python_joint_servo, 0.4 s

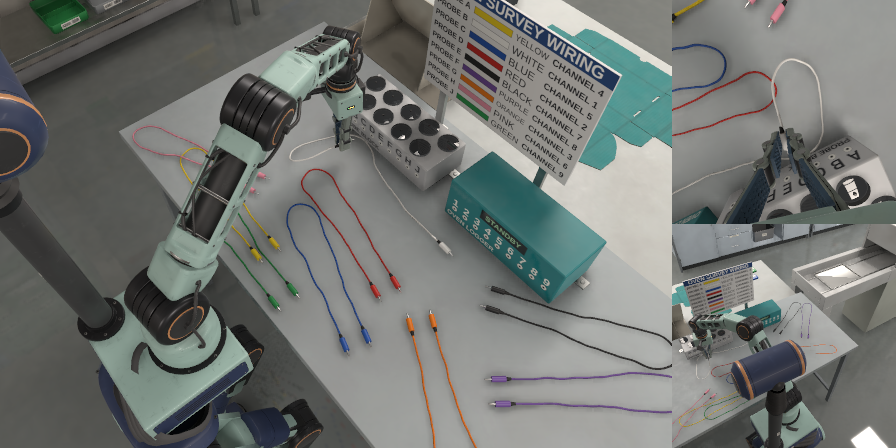R joints -6 41 22 79 -16 63 45, 573 196 77, 0 0 -100, 25 97 0, 10. Torso joints 319. Base. Camera -9 -526 1134, 33 43 -84, 78 -63 -2
arm.servo_j([-0.103, 0.708, 0.386, 1.387, -0.284, 1.098, 0.786])
arm.gripper.move(0.010)
torso.move(0.319)
base.move(0.000, 0.000, 0.000)

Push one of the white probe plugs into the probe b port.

arm.servo_j([-0.197, 0.865, 0.419, 1.164, -0.342, 1.175, 0.622])
arm.gripper.move(0.000)
